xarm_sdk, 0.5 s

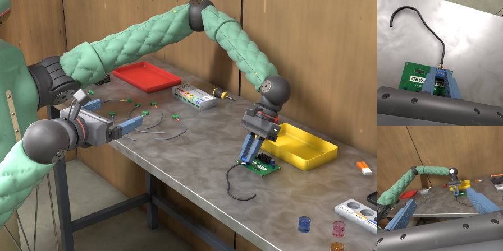R 714 13 321, -19 98 -7, 98 18 -10, 110. L 700 478 32, -6 -49 -87, -99 12 0, 19. Camera 1746 -750 888, -66 62 -43, 69 72 -1
right.set_servo_cartesian([714.1, 12.8, 321.4, -126.7, -83.2, 47.6])
right.set_gripper_position(850)
left.set_servo_cartesian([700.4, 478.2, 32.2, 180.0, -29.8, -96.6])
left.set_gripper_position(151)

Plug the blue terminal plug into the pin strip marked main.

right.set_servo_cartesian([714.5, 13.2, 321.5, -126.6, -83.2, 47.5])
left.set_servo_cartesian([699.6, 477.3, 19.3, 179.9, -29.7, -96.5])
left.set_gripper_position(3)
